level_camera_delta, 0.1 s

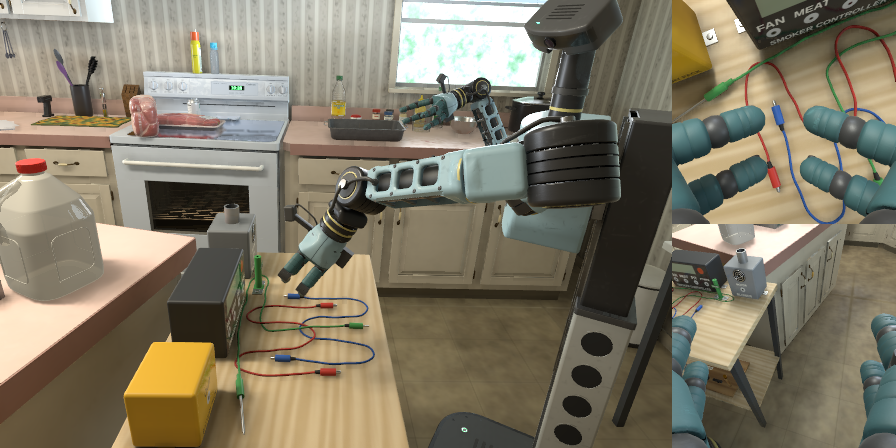R 246 224 1368, -88 36 -32, -33 4 94, 112, tips 19 -66 131, 19 66 131, -19 66 131, -19 -66 131. L -60 418 693, -51 86 7, 31 10 95, 20, tips 19 18 109, 19 -18 109, -19 -18 109, -19 18 109. Base. Camera 567, 1 39 92, 100 -4 0

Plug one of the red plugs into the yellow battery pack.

R500500500 L541524457500464476501t500500500i500500500m500500500r500500500 B500500500
